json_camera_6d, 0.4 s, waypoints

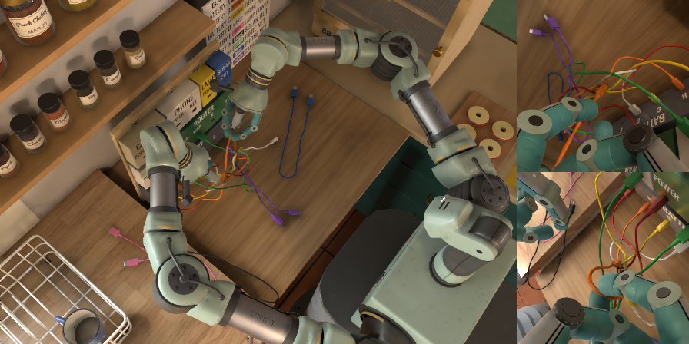R -66 -90 1240, -41 77 49, 26 -42 87, 12, tips 0 28 102, 7 0 143, -7 1 143. L -127 9 1214, 26 28 92, -81 58 6, 20, tips 0 -28 100, 12 -7 146, -11 -7 146. Base. Camera 1333, 2 -45 -89
{"right": {"position": [-0.066, -0.090, 1.240], "rotation": [-0.877, -0.480, 0.028, 0.258, -0.419, 0.870], "gripper": 0.012, "thumb": [0.000, 0.028, 0.102], "index": [0.007, 0.000, 0.143], "middle": [-0.007, 0.001, 0.143]}, "left": {"position": [-0.127, 0.009, 1.214], "rotation": [0.520, 0.765, -0.379, -0.813, 0.580, 0.056], "gripper": 0.020, "thumb": [0.000, -0.028, 0.100], "index": [0.012, -0.007, 0.146], "middle": [-0.011, -0.007, 0.146]}, "base": [0.000, 0.000, 0.000]}

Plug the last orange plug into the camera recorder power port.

{"right": {"position": [-0.067, -0.090, 1.239], "rotation": [-0.875, -0.484, 0.016, 0.251, -0.426, 0.869], "gripper": 0.000, "thumb": [0.000, 0.028, 0.100], "index": [-0.002, -0.001, 0.138], "middle": [0.002, -0.001, 0.138]}, "left": {"position": [-0.110, -0.003, 1.275], "rotation": [0.697, 0.647, -0.310, -0.648, 0.753, 0.114], "gripper": 0.021, "thumb": [0.000, -0.028, 0.100], "index": [0.012, -0.008, 0.146], "middle": [-0.011, -0.007, 0.146]}, "base": [0.001, 0.000, -0.001]}
